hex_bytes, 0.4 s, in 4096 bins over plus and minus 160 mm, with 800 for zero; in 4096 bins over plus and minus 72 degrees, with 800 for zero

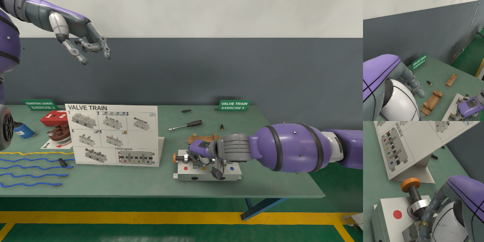R 60 468 261, -3 100 2, -71 -3 70, 0, tips 17 36 106, 19 56 108, 7 45 63, -11 43 55. L -224 87 345, 49 77 -40, -64 0 -77, 25, tips 15 -19 125, 15 -75 125, 6 -43 74, -10 -40 66. Base. Head 0 42. Camera 575, 0 67 74, 100 0 0

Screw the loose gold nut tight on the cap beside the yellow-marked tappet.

7F77EB7FF7FE7CAC83FE7800800800800800800800800800800800800800800800800800800BD9800800800800800800800800800800800800800800800800800
